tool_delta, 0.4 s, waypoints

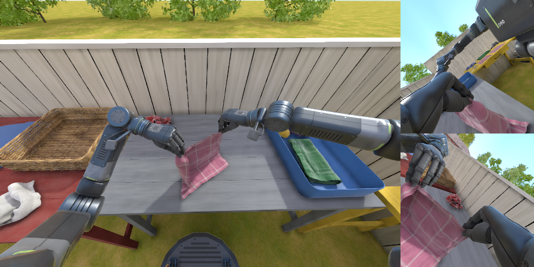R 94 393 405, -26 94 21, -72 -34 61, 0, tips 15 46 125, 23 52 126, 6 51 127, -13 47 122, -28 49 109. L -77 393 286, 51 85 -14, -82 53 22, 0, tips 12 -46 123, 22 -49 125, 6 -53 129, -12 -47 122, -27 -49 110. Base. Head 0 43. Camera 1383, 0 71 70, 100 0 0

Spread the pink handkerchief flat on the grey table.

R492517537496499500500t504537480i496476489m499486492r500500500l500500500 L482535514502500499500t508468482i497520491m499516491r500500500l500500500 B500500500
